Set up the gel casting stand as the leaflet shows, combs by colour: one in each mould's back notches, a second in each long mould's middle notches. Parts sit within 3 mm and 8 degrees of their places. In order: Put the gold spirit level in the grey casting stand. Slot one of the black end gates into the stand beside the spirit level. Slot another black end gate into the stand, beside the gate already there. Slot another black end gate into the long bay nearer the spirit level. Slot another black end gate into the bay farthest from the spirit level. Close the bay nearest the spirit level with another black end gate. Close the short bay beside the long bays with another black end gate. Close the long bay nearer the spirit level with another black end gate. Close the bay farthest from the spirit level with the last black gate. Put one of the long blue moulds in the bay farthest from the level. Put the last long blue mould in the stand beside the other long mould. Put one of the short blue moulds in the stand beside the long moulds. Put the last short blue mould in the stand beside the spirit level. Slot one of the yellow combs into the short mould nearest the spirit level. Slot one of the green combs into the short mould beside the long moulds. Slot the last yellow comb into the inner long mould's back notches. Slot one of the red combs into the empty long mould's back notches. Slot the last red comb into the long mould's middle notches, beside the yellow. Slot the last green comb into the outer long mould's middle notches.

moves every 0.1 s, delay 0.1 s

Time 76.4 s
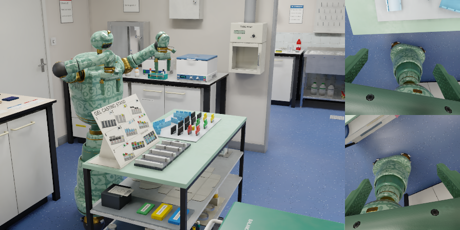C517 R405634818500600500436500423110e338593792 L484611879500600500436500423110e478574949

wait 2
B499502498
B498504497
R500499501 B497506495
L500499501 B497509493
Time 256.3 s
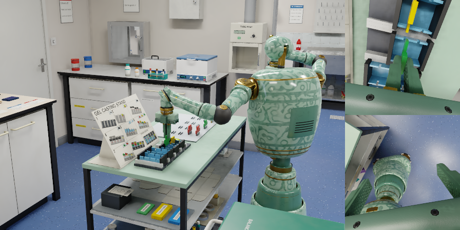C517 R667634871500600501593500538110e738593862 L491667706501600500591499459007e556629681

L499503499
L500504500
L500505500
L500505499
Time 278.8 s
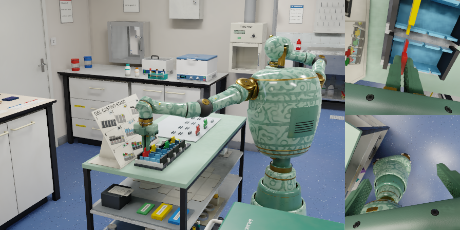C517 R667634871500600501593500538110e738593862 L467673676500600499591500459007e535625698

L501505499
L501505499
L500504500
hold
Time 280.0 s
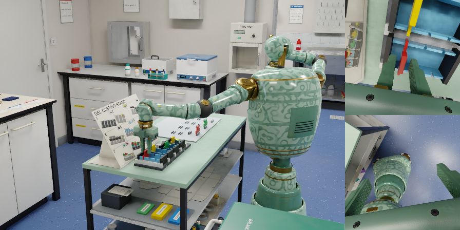C517 R667634871500600501593500538110e738593862 L467676676500600499591499458023e535626698

L501490500
L502482503
L509479514
L518481526
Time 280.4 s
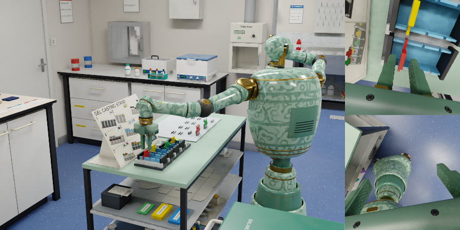C517 R667634871500600501593500538110e738593862 L468670679500600499591500459023e538626695

L525488536
L530495542501500499507e528508479
L531499545e524505483
L532500546
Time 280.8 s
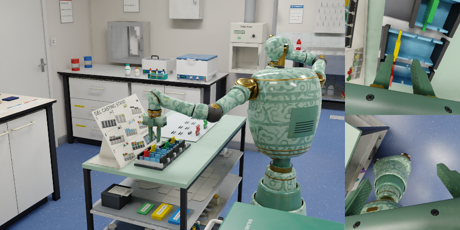C517 R667634871500600501593500538110e738593862 L479666695499600498591500459030e549629686

L532501547
L532500546e511493492
L532500546e507495494
L531500545
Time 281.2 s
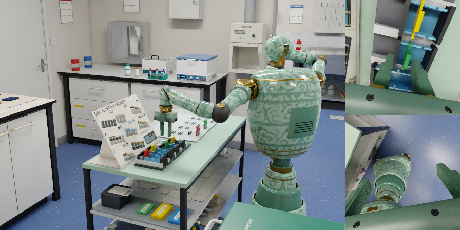C517 R667634871500600501593500538110e738593862 L493666715499600499591500459030e555627682

L531501546
L531501547e496492501
L532500546e492494504
L531500545
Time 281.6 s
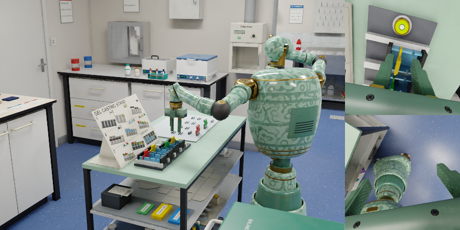C517 R667634871500600501593500538110e738593862 L506666734499600499591500459030e554623682

L531500545
L531500546e479490513
L531500547e475492517
L531500547501500499500e471492523
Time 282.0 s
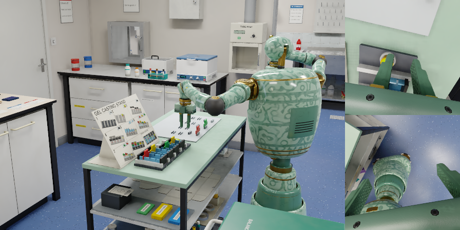C517 R667634871500600501593500538110e738593862 L519666753499600499591500459030e545619687

L532500546e469492527
L531501545
L527504540
L523507535
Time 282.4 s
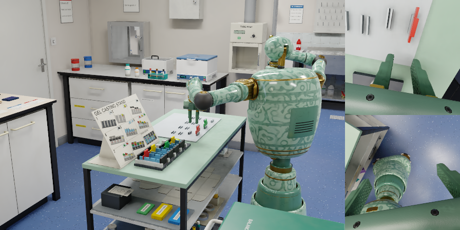C517 R667634871500600501593500538110e738593862 L531667771499600499591500459030e532615700

L516511523
L509513512
L504509505
hold
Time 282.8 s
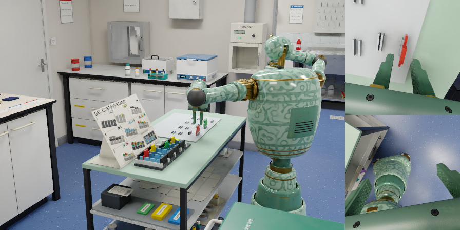C517 R667634871500600501593500538110e738593862 L536672778500600499591500459030e527614707

hold
hold
L500503499
L499507499501499499500
L500512500
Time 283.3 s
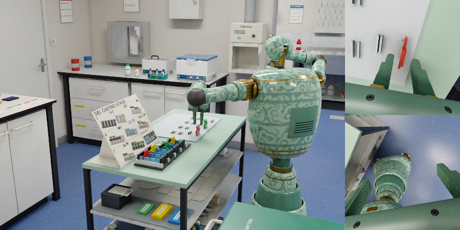C517 R667634871500600501593500538110e738593862 L536673778500600500591500459030e528614706

L500514500500500500500
L500512500
L500507499
hold
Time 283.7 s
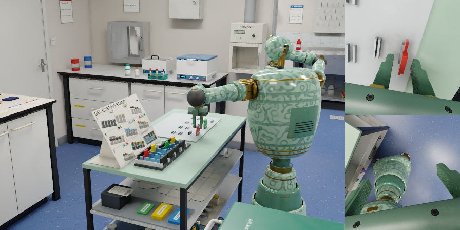C517 R667634871500600501593500538110e738593862 L535678778500600500591500459030e527614707

hold
L500500500
L500500500500500500470
hold
hold
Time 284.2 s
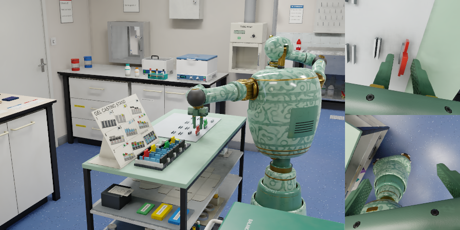C517 R667634871500600501593500538110e738593862 L535678778500600500591500459010e527614707

hold
hold
hold
L501490500e500504498
L500480498
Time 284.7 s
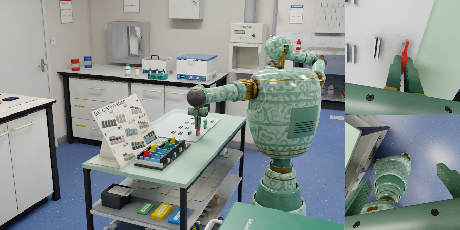C517 R667634871500600501593500538110e738593862 L535678778500600500591500459007e527615706

L495472491
L489470481
L480476468
L474485457
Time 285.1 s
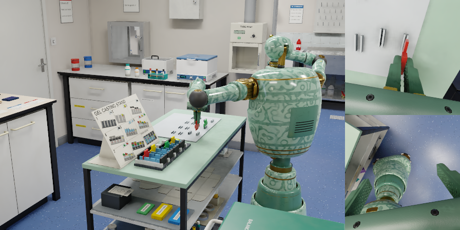C517 R667634871500600500593500538110e738593862 L532666773500600501591500459007e534615698

L472490452e534507467
L471492452e533509471
L470493452e530508477
L471494452e526506482
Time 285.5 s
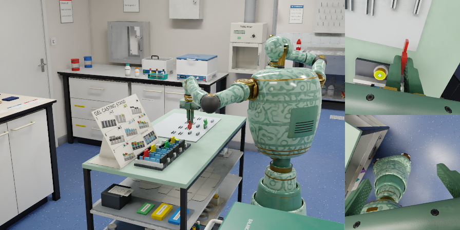C517 R667634871500600501593500538110e738593862 L520662753501600501591499459007e548618685

L471494451e522505486
L471493451499500501500e518504489
L470493451e513505493
L470493450e509507496
